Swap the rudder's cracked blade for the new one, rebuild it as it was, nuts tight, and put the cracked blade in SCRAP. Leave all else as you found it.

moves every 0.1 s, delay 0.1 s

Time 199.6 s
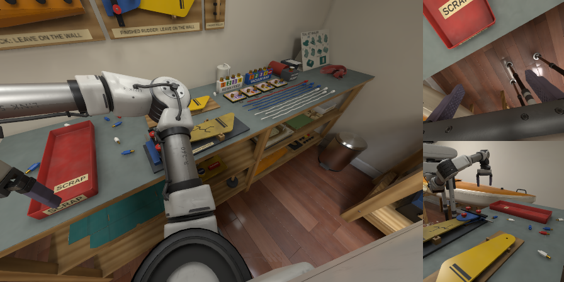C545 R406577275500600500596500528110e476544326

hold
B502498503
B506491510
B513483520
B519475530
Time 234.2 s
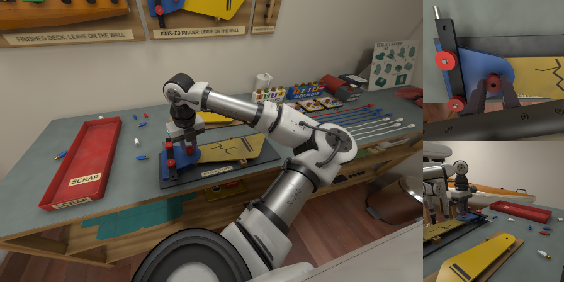C545 R481600336500600500588500547027e564559302

R500491500e499484495
R500483501500503500500e499471490
R503481506500519500500e499469488
R506486512500536500500e498481493
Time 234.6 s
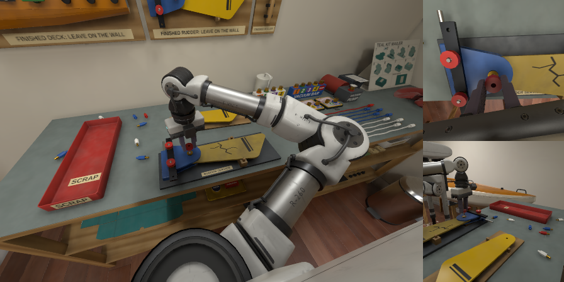C545 R481595336500600500590500543027e563553300

R509491519500548500500e498487495
R511494524500552500500e497485495
R513497528500553500500
R515499530501553500500e497490498
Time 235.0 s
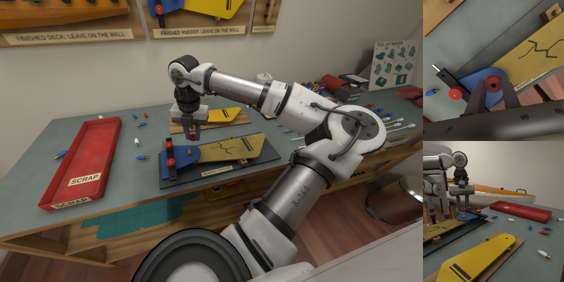C545 R485592345500600499597500475027e562545298

R515500530501554500500e498502504
R515500530501554500500e497506507
R515500531500554500500
R514500530500554500500e494500507
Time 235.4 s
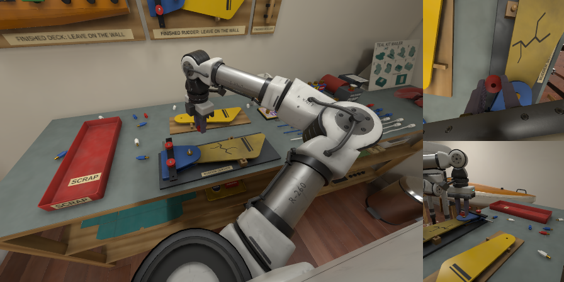C545 R492592358500600500552500414027e561544299

R514502529500554500500e495504508
R513507527500553500500e495502507
R512514524501553500500e494498505
R510522520501553500500e498509507
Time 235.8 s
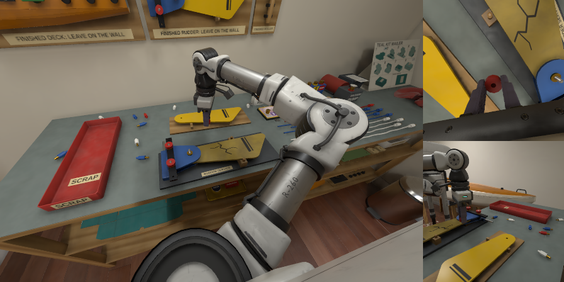C545 R498594371500600500467500405027e557544302

R507534514500552500500e502520508
R503544508500548500500
R501542503500539500500
R500534500501529500500
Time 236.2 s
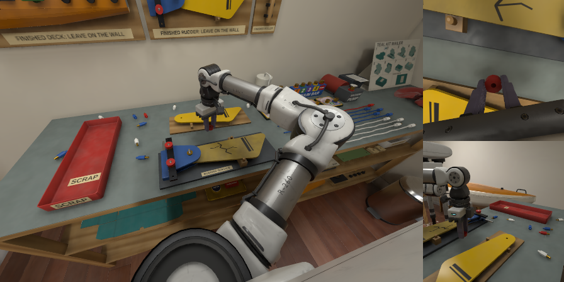C545 R500608375500600500418500442027e558549305

R500523500500516500500
R500513500500506500517
R500505500
hold
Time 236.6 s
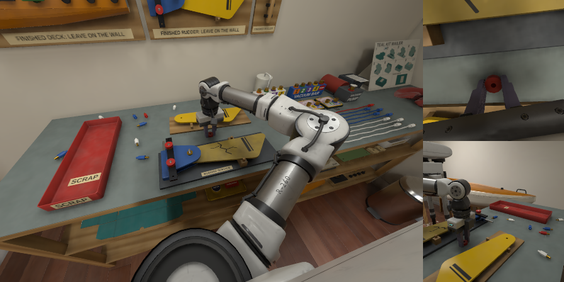C545 R500617375500600500408500460027e559552305

R500501500
hold
hold
hold
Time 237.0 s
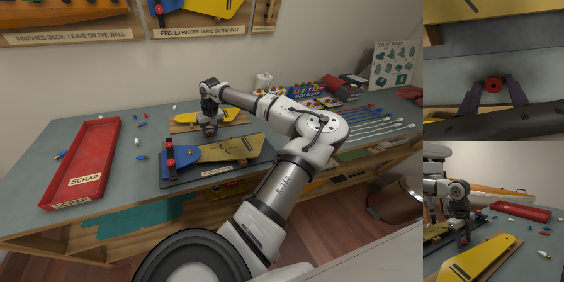C545 R500617375500600500408500460044e559553305

hold
R500492500
R500483500500501500500
R500474500500509500500
R500468499500519500500e496484497
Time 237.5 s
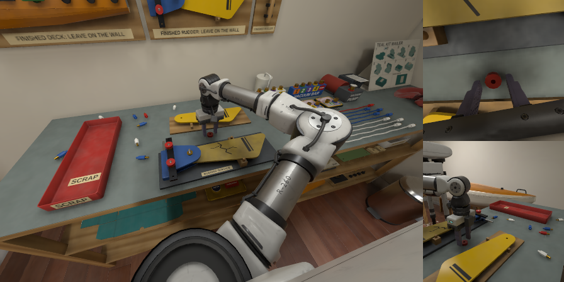C545 R500611375500600500407500464044e558550305

R497460497500530500500e497489498
R492456493500538500500e496488498
R481464483500542500500e495491500
R470475474499543500500e494489500
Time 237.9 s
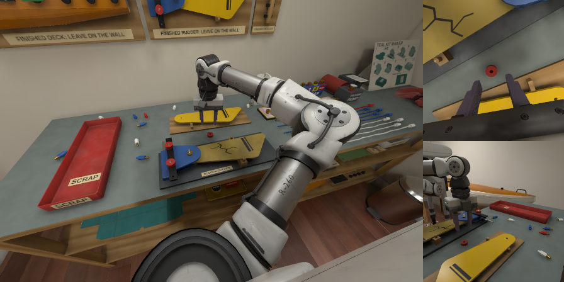C545 R497596373500600500400500506044e557546304

R464488469499541500500e495496503
R461496467500538500500e494498505
R461501466500536500500e493503508
R461500466499535500500e490499509
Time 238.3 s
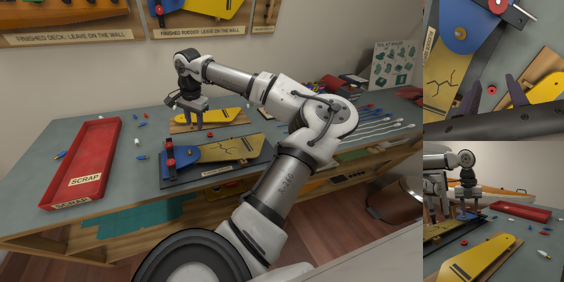C545 R482592359500600501420500559044e555543305

R461500466499535501500e487501512
R462500467500535501500e485496510
R467500473500530500500e486495509
R475500479499523500500e488502511
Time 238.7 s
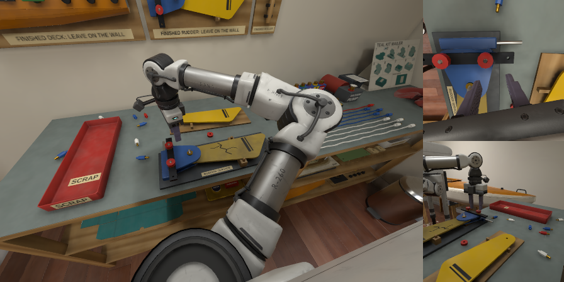C545 R465591344500600501462499592044e549542309

R486500488499513500500e494507509
hold
hold
hold
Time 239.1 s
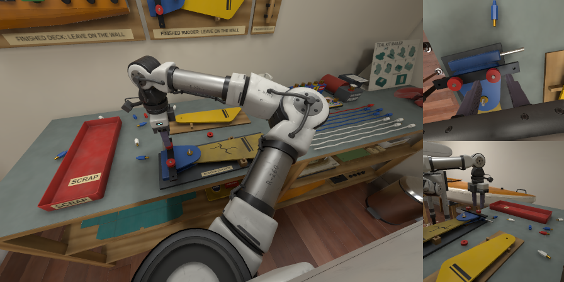C545 R461592341500600500473500596044e547543312

R500508500500481500500
R500516500500464500500
R500521500500469500500
R500519500500484500460
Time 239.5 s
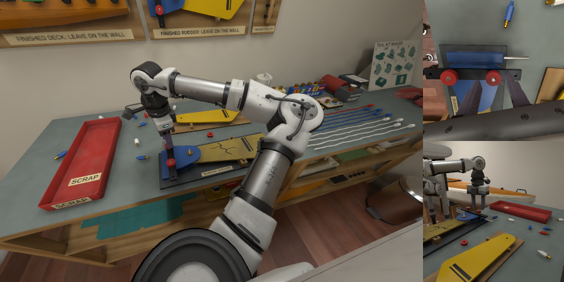C545 R461597341500600500442500581044e547549314

R500512500500494500460
R500504500500498500460
hold
R500500500500500500469
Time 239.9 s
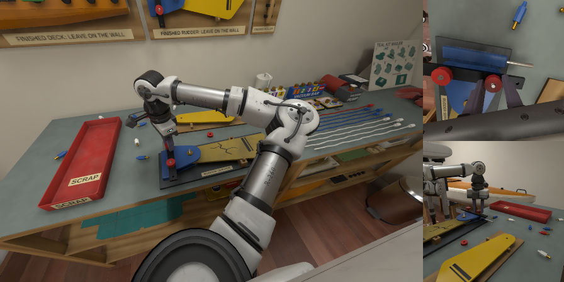C545 R461600341500600500437500578028e548551314

hold
hold
hold
R500500500500478500500
R500500500500455500500e500518506
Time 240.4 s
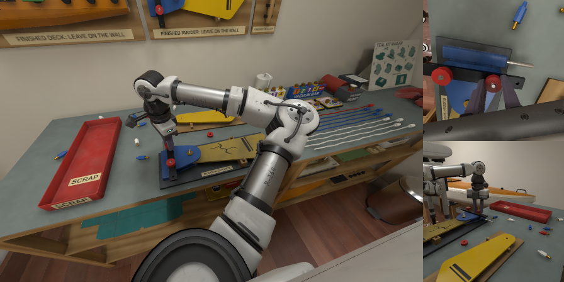C545 R461600341500600500429500570027e548552315

R500500500500445500500
R500500500500445500500e501504501
R500500500500444500500
R500500500500444500500e501498499
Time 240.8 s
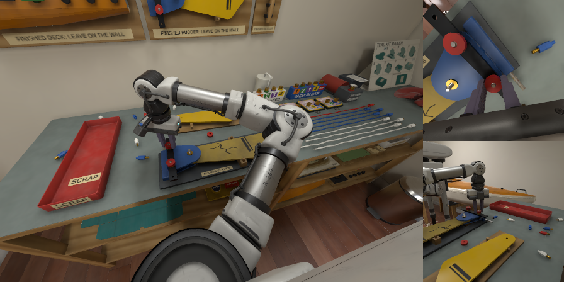C545 R461600341500600500400500498027e548557317

R501500500500444500500e501499499
R501500500500444500500e501499499
R501500500500444500500e502497498
R501500500500444500500
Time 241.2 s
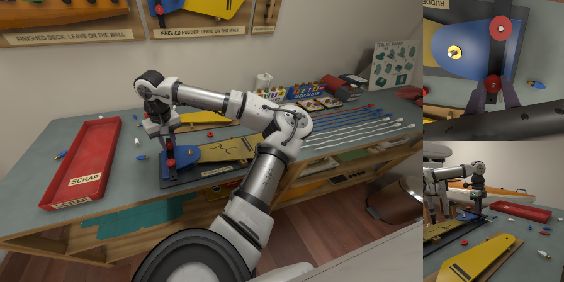C545 R461600341500600500425500434027e548556316

R501500500500444500500e502500499
R501500500500444500500e501499499
R501500500500444500500
R501500500500444500500e502500499
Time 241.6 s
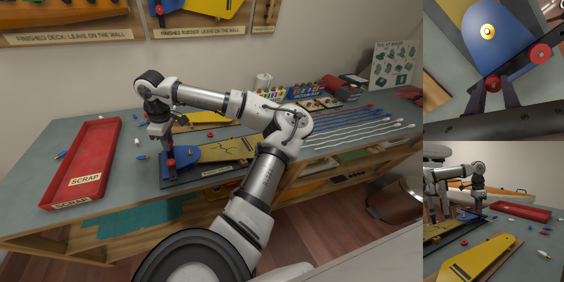C545 R461600341500600500496500400027e548556316

R501500500500444500500e501499499
R501500500500444500500e501496498
R501500500500444500500e501498499
R501500500500444500500
